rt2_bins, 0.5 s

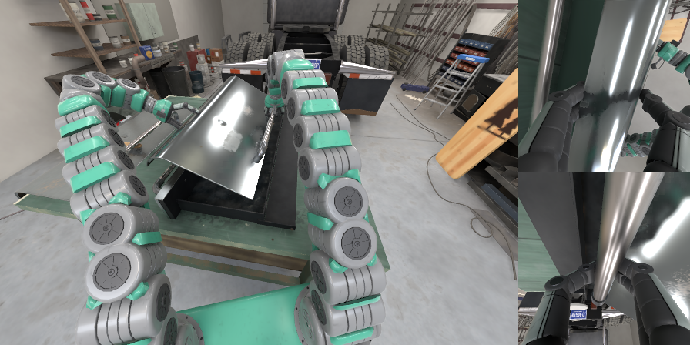R 857 -241 1071, 42 -8 -91, 19 98 0, 0, tips 0 -9 143, 12 1 144, -12 9 145. L 760 148 1121, 0 -82 -57, 0 -57 82, 51, tips 0 59 144, 12 -7 144, -12 -10 145. Camera 31 -15 1495, 70 -13 -70, -18 -98 0

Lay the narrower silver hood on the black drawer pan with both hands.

0 140 161 92 135 126 128 255 128 128 128 128 128 128 128 128 128 140 159 102 134 126 128 183 128 128 128 128 128 128 128 128 128
